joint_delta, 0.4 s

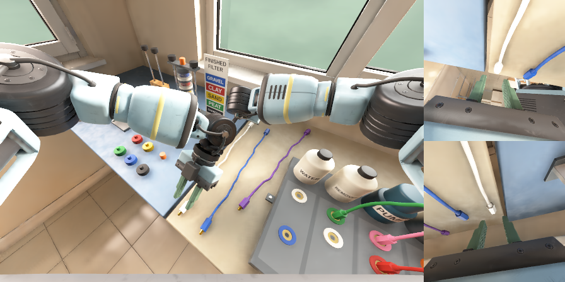R joints 132 15 -115 76 -120 79 -72, 704 -170 51, 54 -42 -73, 62 78 0, 35. L joints 137 6 -117 94 -50 97 39, 365 75 49, -53 43 -73, -63 -78 0, 35. Torso joints 296. Base. Head 0 48. Camera 226 0 435, 67 0 -74, 0 -100 0

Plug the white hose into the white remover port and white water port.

R468487489478484487519500 L466487484482475480496500 B500500500 E500500
